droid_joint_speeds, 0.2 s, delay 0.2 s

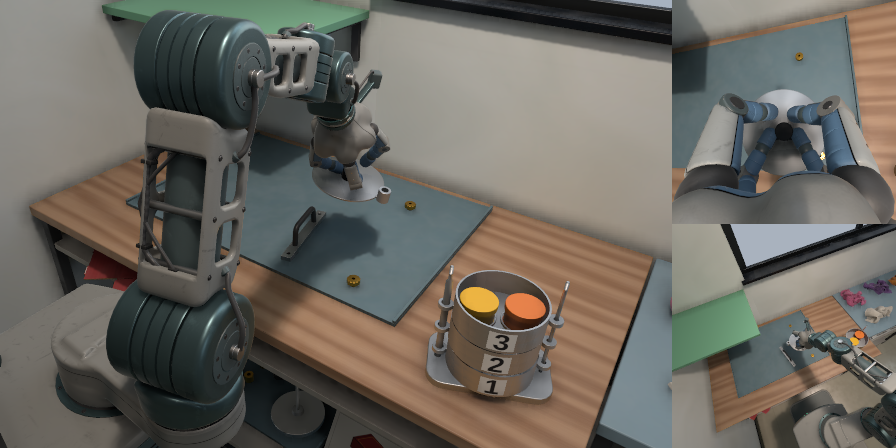R joints 95 -107 12 103 -1 28 154, 553 -52 202, 58 14 -80, -60 -59 -54, 32, tips 0 -24 154, 19 0 153, 0 27 156, -27 0 156. Torso joints 584. Base. Camera -223 -524 667, 70 46 -55, 56 -83 2

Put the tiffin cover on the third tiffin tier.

[0.27, 0.58, -0.12, -0.05, -0.69, 0.26, -0.56, 0.89, 0.000, 0.000, 0.000, 0.000, 0.000, 0.000, 0.000, 0.000, 0.000, 0.000, 0.000, 0.000, 0.000, 0.000, 0.000, 0.00]
